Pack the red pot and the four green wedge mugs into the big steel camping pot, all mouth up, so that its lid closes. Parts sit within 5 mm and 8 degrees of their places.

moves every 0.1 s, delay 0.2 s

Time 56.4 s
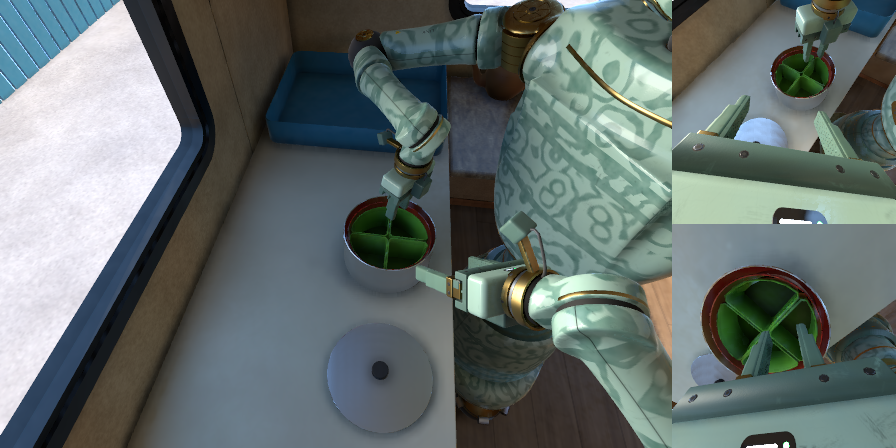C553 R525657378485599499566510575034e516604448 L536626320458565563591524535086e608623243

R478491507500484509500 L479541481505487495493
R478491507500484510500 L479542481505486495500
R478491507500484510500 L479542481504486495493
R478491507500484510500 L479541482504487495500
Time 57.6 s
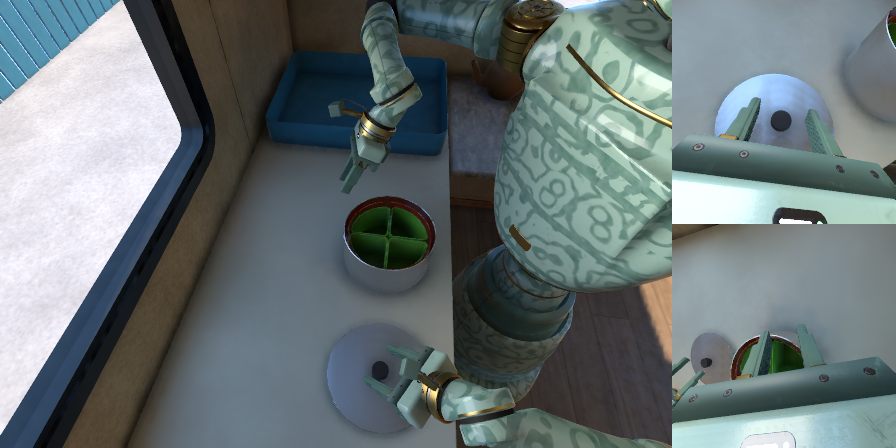C553 R497645388453585478491520598034e527593471 L514674301442564550565500576060e616643256

R479491506500484510500 L500499501
R480490506499484510500
R480490505499484509500
R480491505500484509500
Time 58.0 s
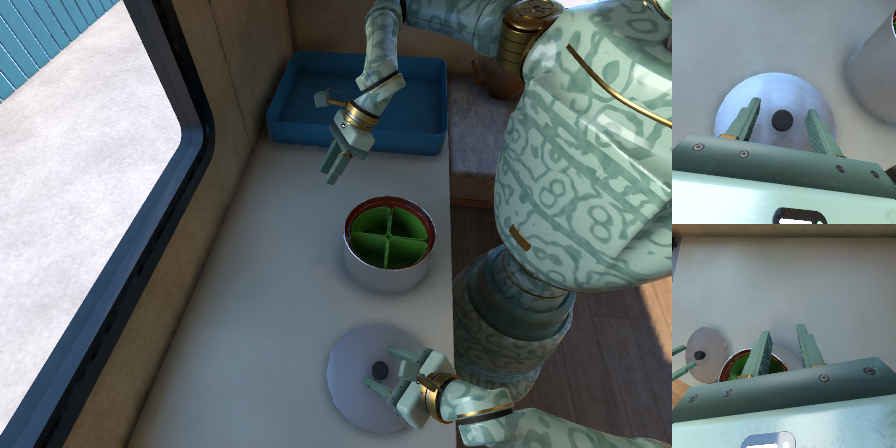C553 R487641391448579467465516592034e534592478 L514674301442564549564500576060e616643256

R480492506500484509500
R479493506500484510500
R480494506500484510500
R481497506500484509500
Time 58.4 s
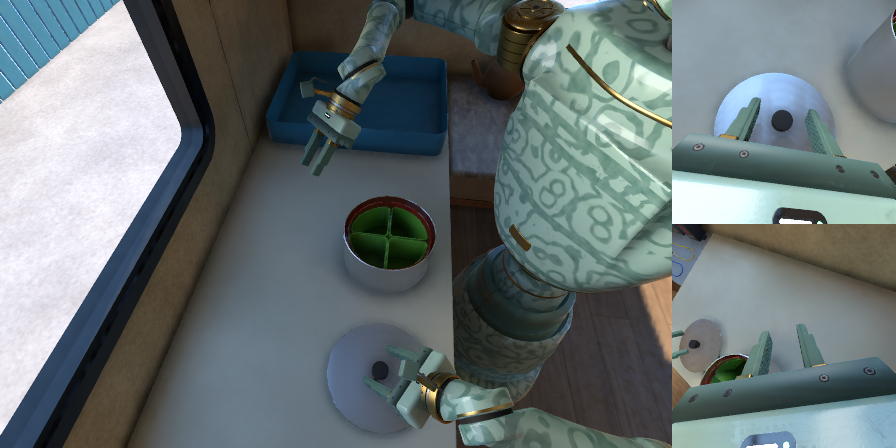C553 R478638394448572454442509581034e539591483 L514674301442564549564500576060e616643256

R482501505500485508500
R488505503500488507500
R494507501500492506500
R499505501500496503500
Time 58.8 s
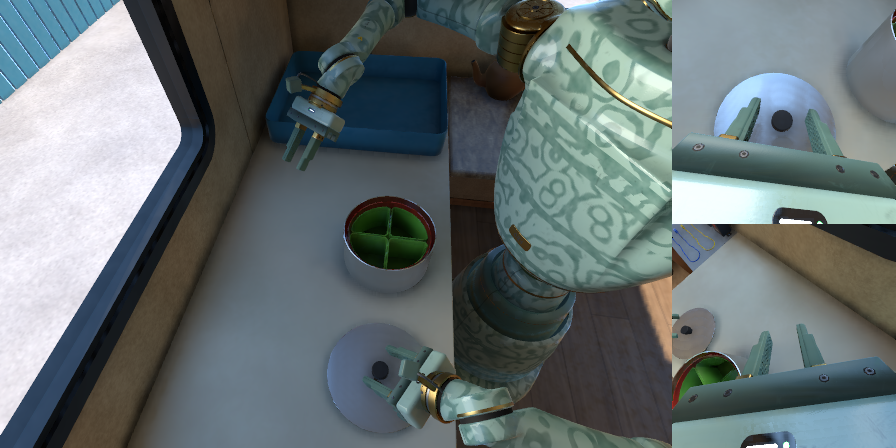C553 R471638396450566444425501566034e540591484 L514674301442564549564500576060e616643256

hold
hold
hold
L501511501
L502521503501500499500
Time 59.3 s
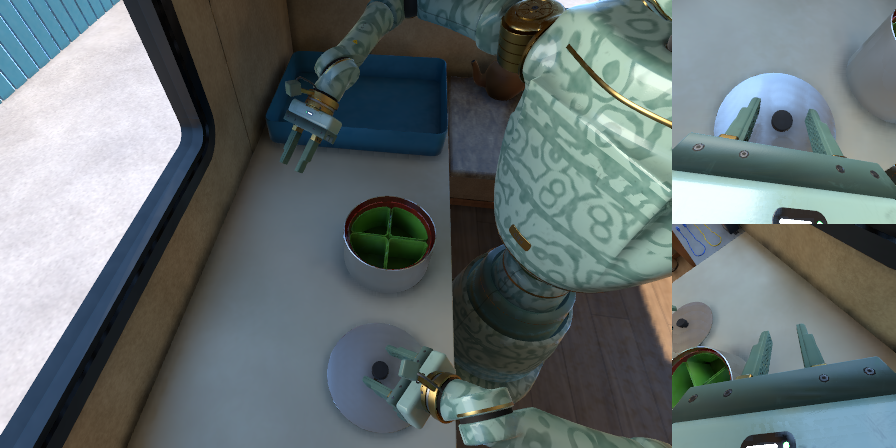C553 R471640396451565442423498564034e541591484 L514674301442564549564500576060e616643256

L501521502e502509510
L501516500
L500509500
L500504500
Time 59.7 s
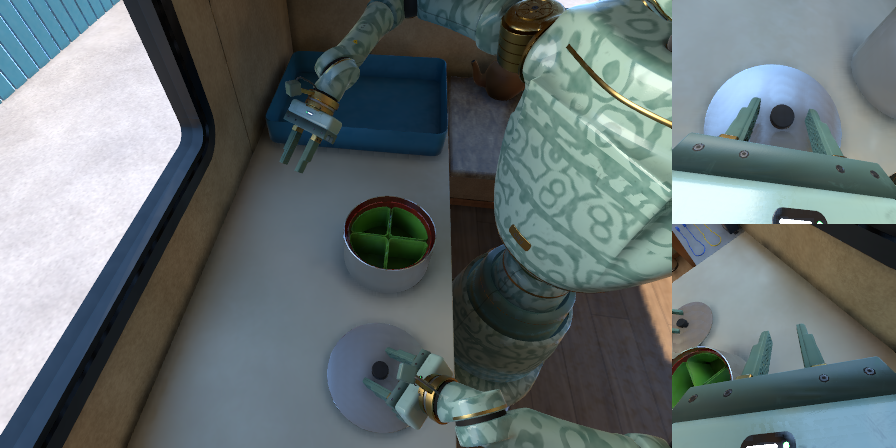C553 R471640396451565442423499564034e541591484 L515681302442564550564498576060e617646259

hold
hold
L501499500500500500460
L501499500500500500460
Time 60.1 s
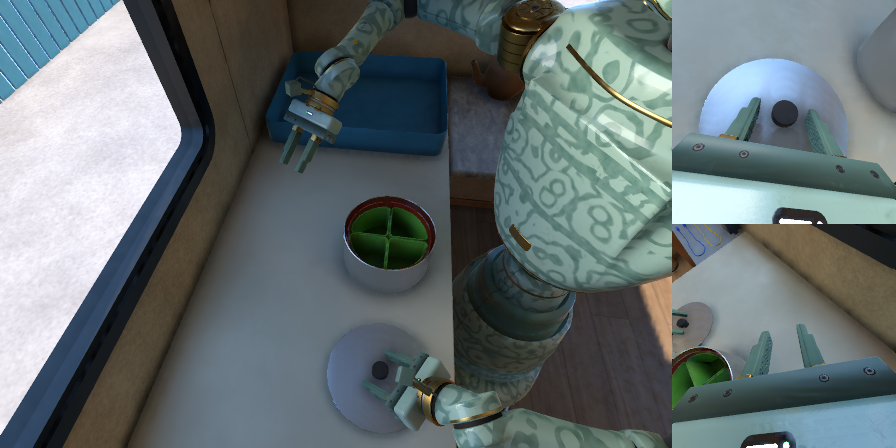C553 R471640396451565442423499564034e541591484 L514683302442564550564499576060e617646260

L501500500500500500460
L500500500500500500490
L500499500500500500490
L500494500500500500490
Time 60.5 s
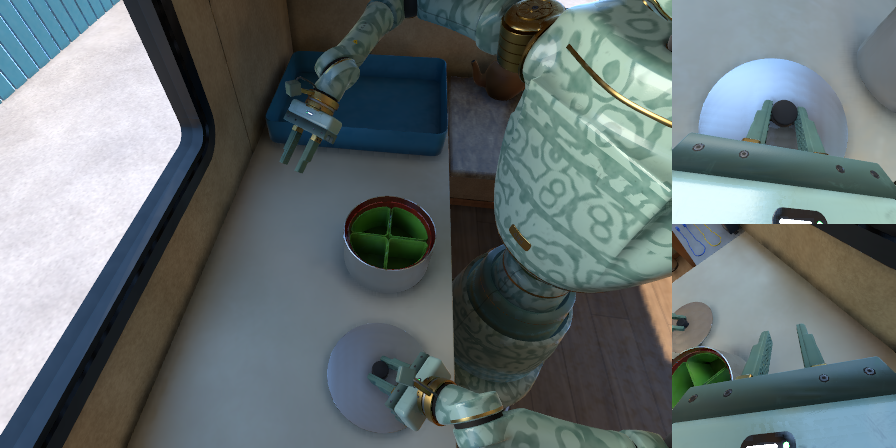C553 R471640396451565442423499564034e541591484 L515683302442564550564499576031e617646260

L500488500
R500499500 L500483500
L501480500
L501481500
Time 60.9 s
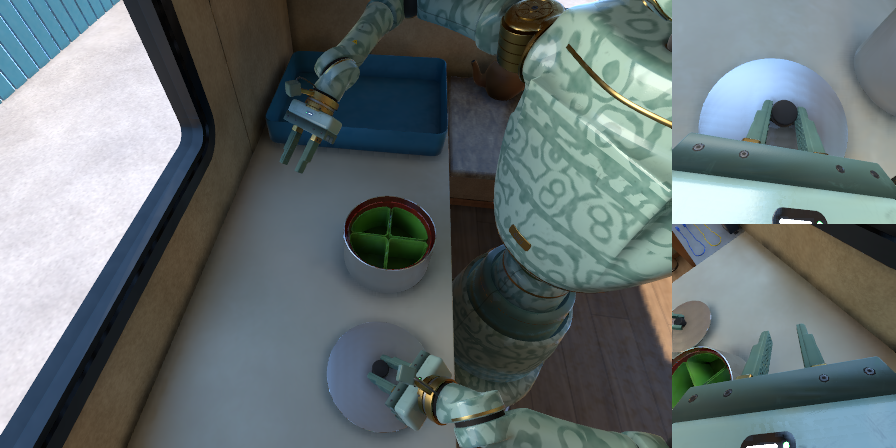C553 R471640396451565442423499564034e541591484 L515679302442565550564499577031e617645258

L500485501
L500491501
hold
hold
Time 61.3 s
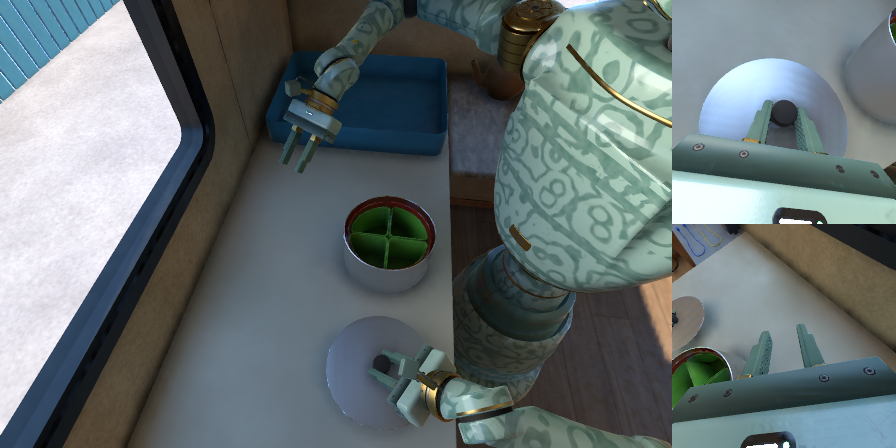C553 R471640396451565442423499564034e541591484 L515673302442565550564498576031e616643256

hold
L501487501500502501500
L501473503500504501500
L502462508500506500500
L503457515500508500500
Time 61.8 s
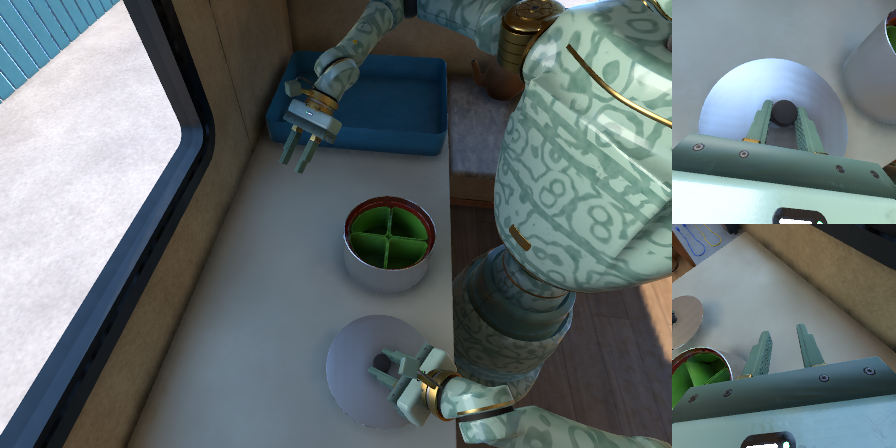C553 R471640396451565442423499564034e541591484 L515669302443564551566499575031e615641254

L503459525500509500500
L504465534501509500500
L505477543501509500500
L505487548500509500500e477505514
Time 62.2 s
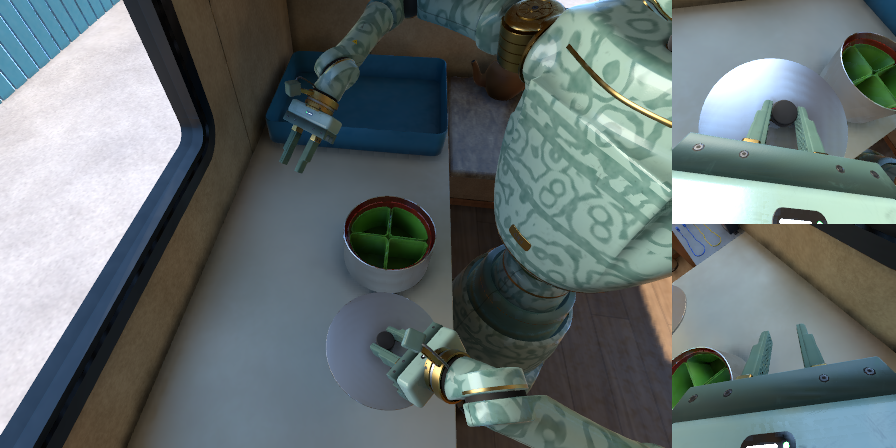C553 R471640396451565442423498564034e541591484 L516652311449565557574499567031e607636252

L506494551500509500500
L506497551500509500500
L506498551500509501500
L506499551500509500500
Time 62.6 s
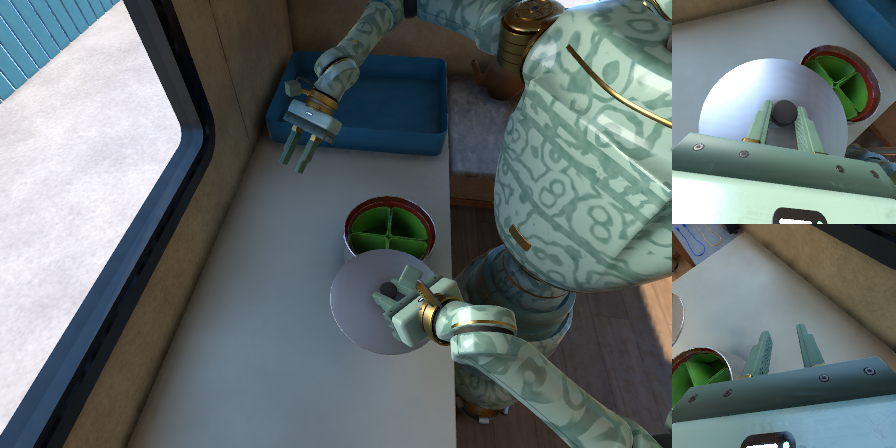C553 R471640396451565442423499564034e541591484 L519648331458565563583499556031e597638259

L506499551500509500500
L506500550500508500500
L506504548501508500500
L506508544501508500500e486508528
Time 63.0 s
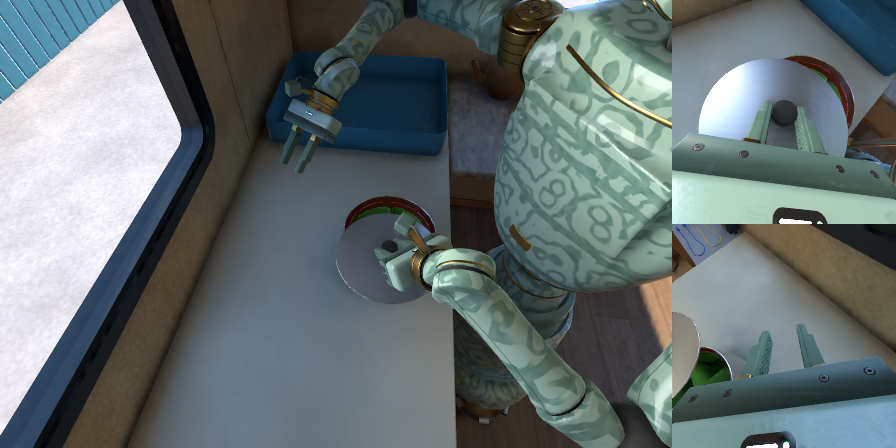C553 R471640396451565442423498564034e541591484 L522648353467565568589499545031e586639270

L505512531500507500500e493508522
L503514517500504500500
L502509507
L501503501500501500500
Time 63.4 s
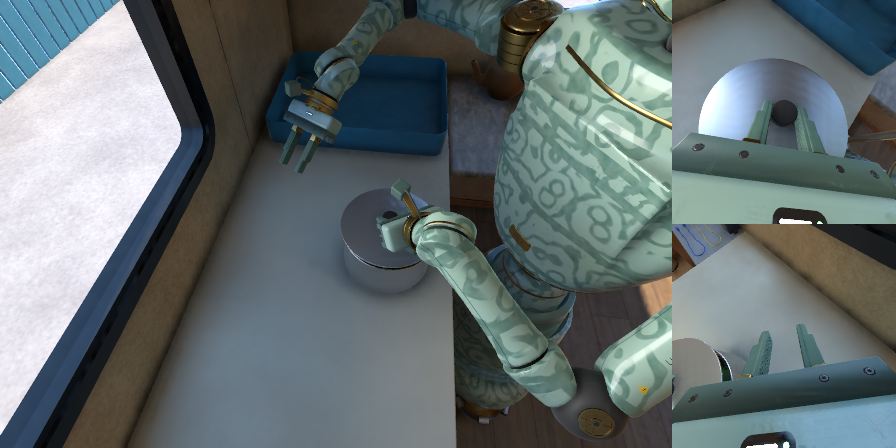C553 R471640396451565442423499564034e541591484 L524652370474565572594499535031e583642280

hold
hold
L502502499
L503505499501500501500
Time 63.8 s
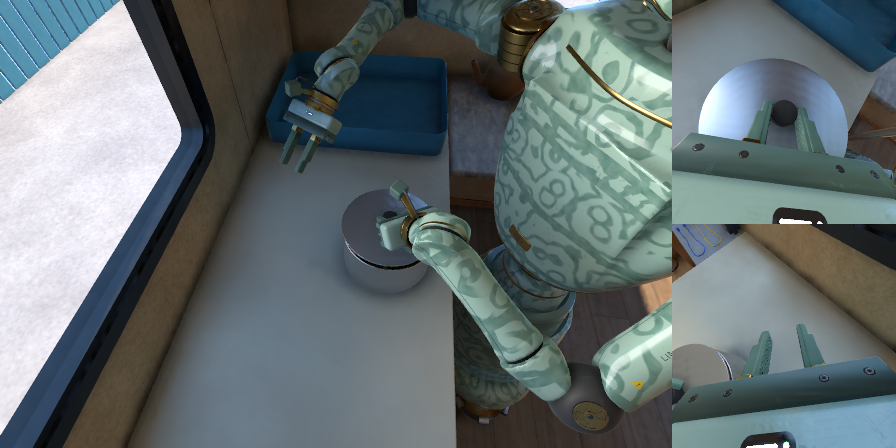C553 R471640396451565442423499564034e541591484 L524654371475565572594498534031e583642280

L502506499
L501506500
L500506500
L500506500
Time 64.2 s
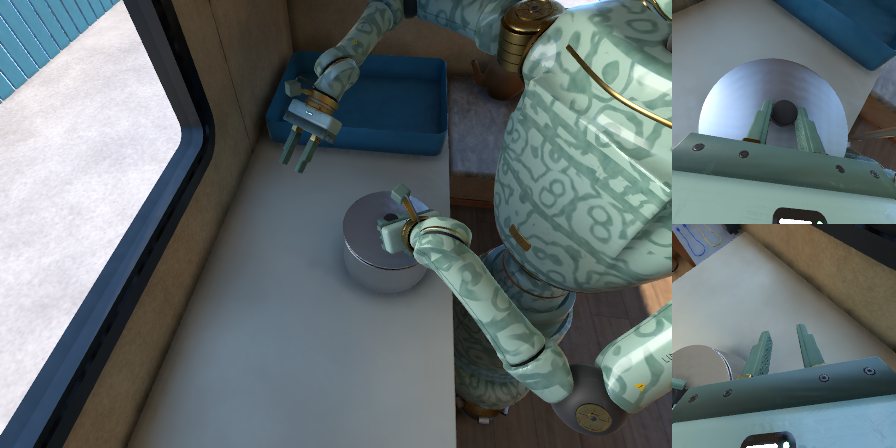C553 R471640396451565442423499564034e541591484 L525656370475564573594499534031e585644280

hold
hold
L501501500499500500525
hold
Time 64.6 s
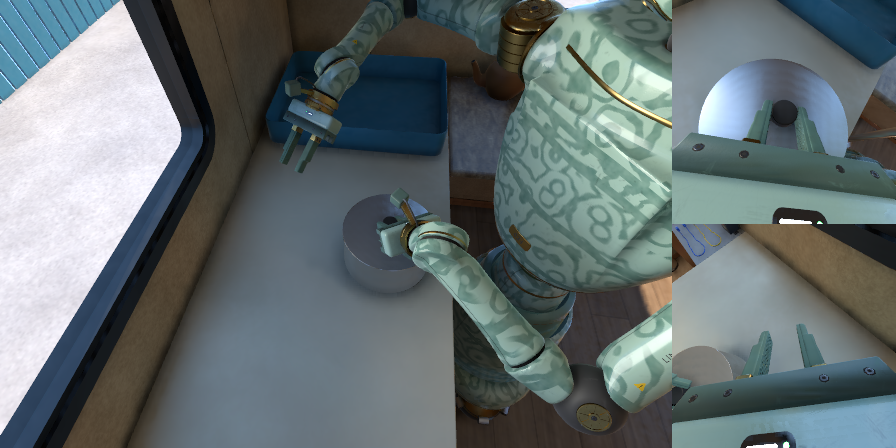C553 R471640396451565442423499564034e541591484 L525658370475564573594499534031e585644280

hold
hold
L501497499
L502489495
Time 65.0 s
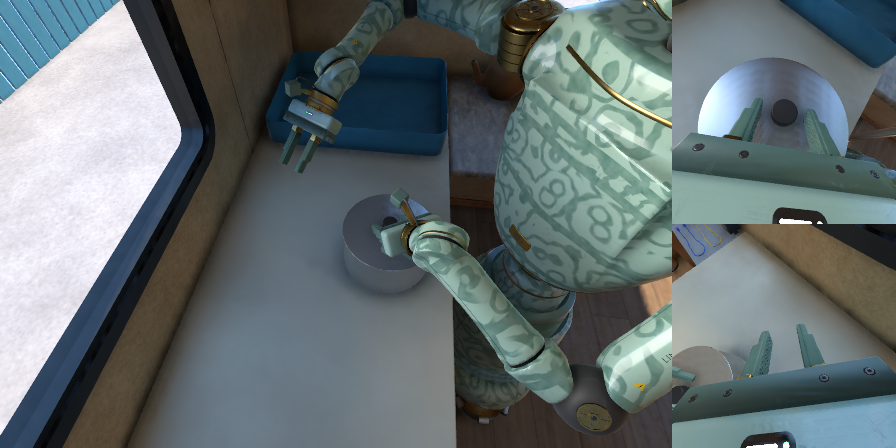C553 R471640396451565442423499564034e541591484 L525658370475564572594499534056e585644280

L504479489
L507471481
L510467474
L513468469501500500500
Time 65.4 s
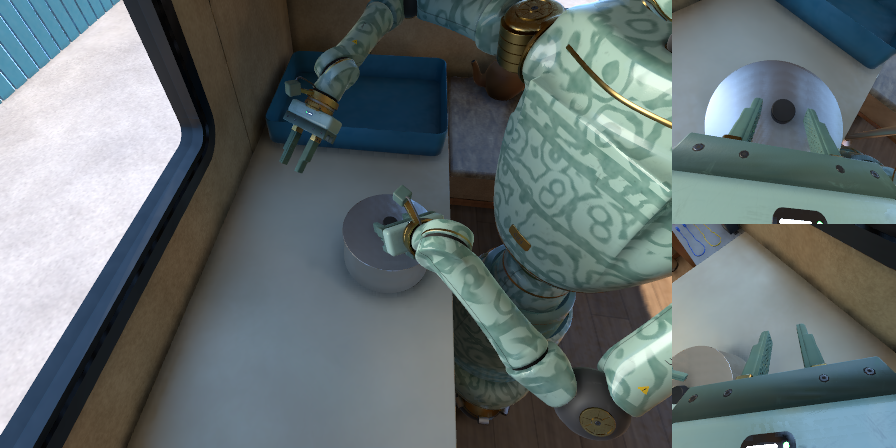C553 R471640396451565442423499564034e541591484 L526652367475564572594499534056e584641275

L514470465
L514474462e515488472
L515477460e518488473
L515479461e520487474
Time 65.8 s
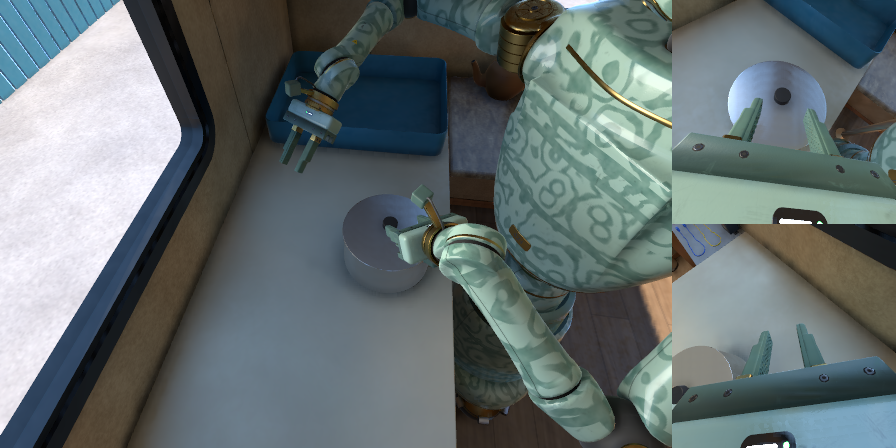C553 R471640396451565442423499564034e541591484 L531639353474564573594499534056e589635263

L514480464e519487476
L511484471
L508489479
L504494489
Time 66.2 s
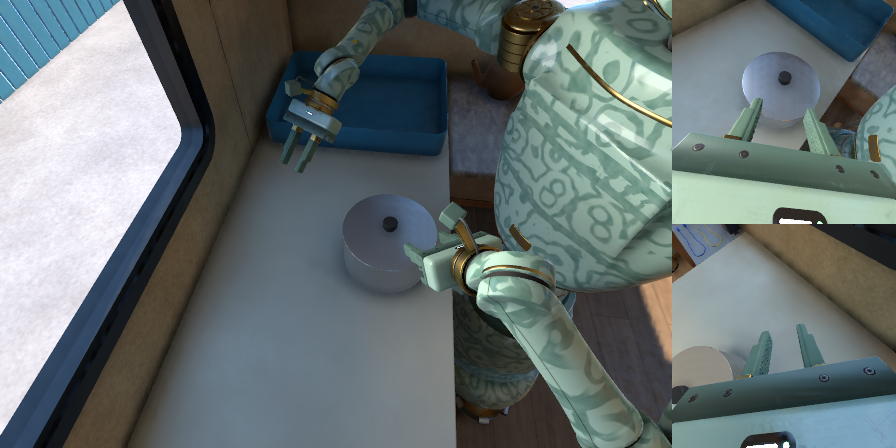C553 R471640396451565442423499564034e541592484 L536630337474564572594499534056e597630252

hold
hold
hold
L501499500
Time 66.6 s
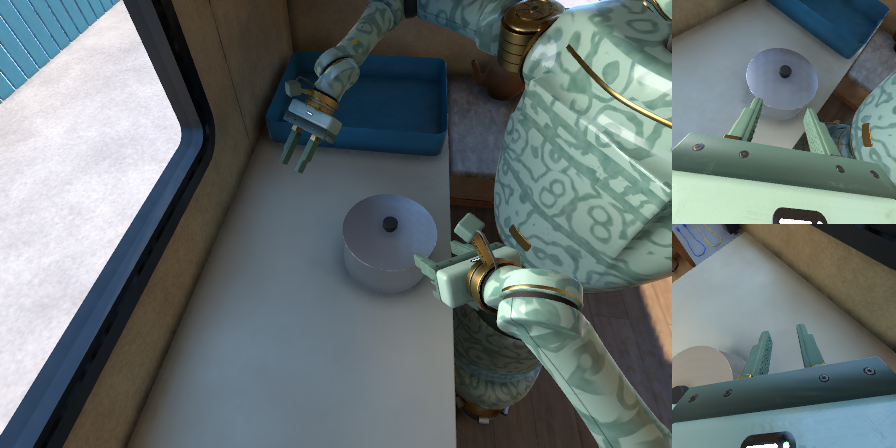C553 R471640396451565442423499564034e541591484 L538628332475564573594499534056e598629251

hold
hold
hold
hold
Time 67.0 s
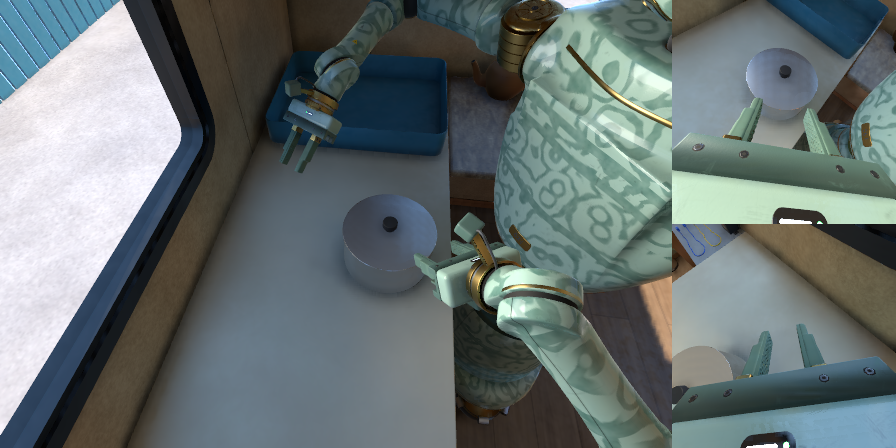C553 R471640396451565442423498564034e541591484 L538628332475564573594499534056e598629250

hold
hold
hold
hold
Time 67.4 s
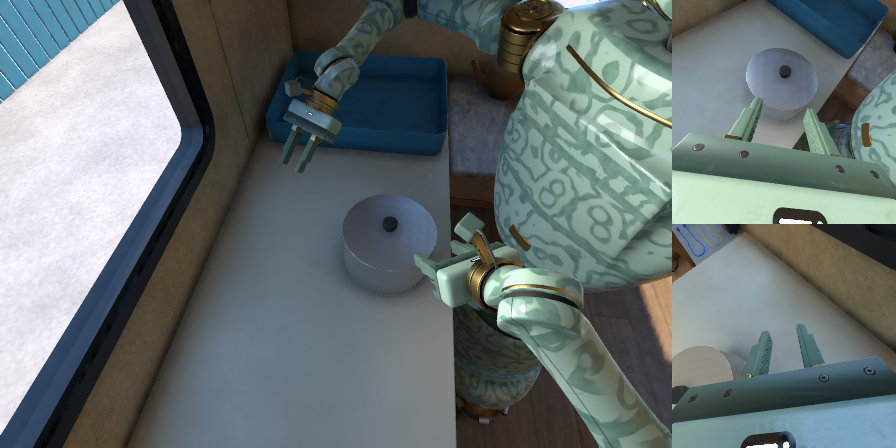C553 R471640396451565442423499564034e541591484 L538628332475564573594499534056e598629250

done
